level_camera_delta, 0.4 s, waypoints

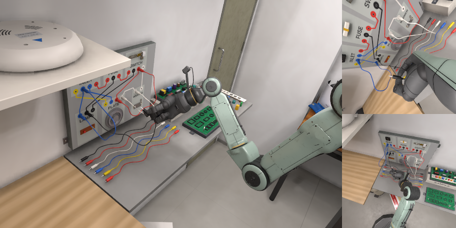R -19 551 801, -80 18 -57, -27 75 61, 0, tips 22 42 129, 25 66 130, 8 54 76, -13 52 68. Base. Camera 790, 7 55 83, 99 -13 0

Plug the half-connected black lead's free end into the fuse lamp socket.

R462466552446528487501t500505498i501495498m500500500r500500500 B500500500
